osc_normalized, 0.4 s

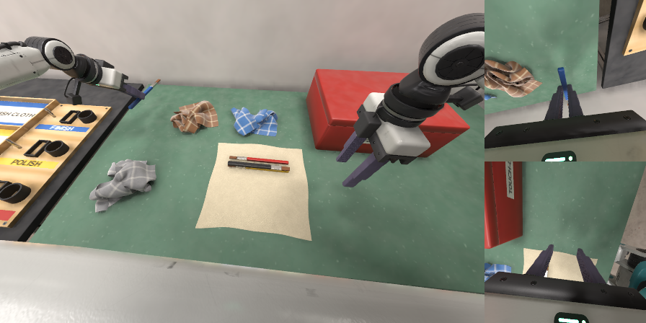R 390 -221 923, 1 0 -100, -100 1 -1, 60. L 674 451 896, 61 -10 -79, 17 99 1, 12. Base. Head 6 54. Camera 142 7 1269, 58 6 -81, 10 -99 0

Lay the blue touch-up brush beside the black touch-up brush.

[0.000, 0.000, 0.000, 0.000, 0.000, 0.000, 0.06, -0.178, -0.327, 0.029, 0.004, 0.003, -0.266, 0.91, 0.000, 0.000, 0.000, 0.000, 0.000]
